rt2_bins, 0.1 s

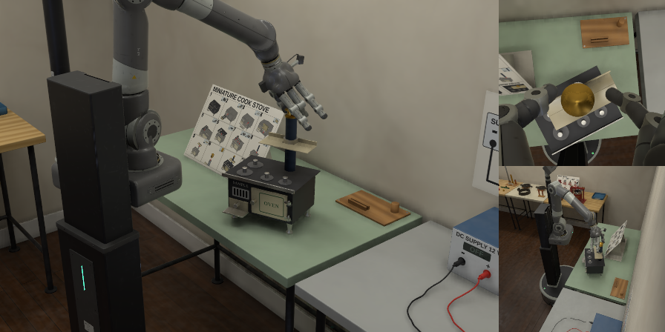R 503 -217 354, 41 -14 -90, -31 -95 1, 68, tips 0 -47 173, 30 125 157, 0 45 175, -30 124 157. Base. Camera -1056 -1434 1057, 68 61 -41, 67 -74 0

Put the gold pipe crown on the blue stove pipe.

0 127 128 138 128 128 128 140 128 128 128 128 128 128 128 128 128 128 128 128 128 128 128
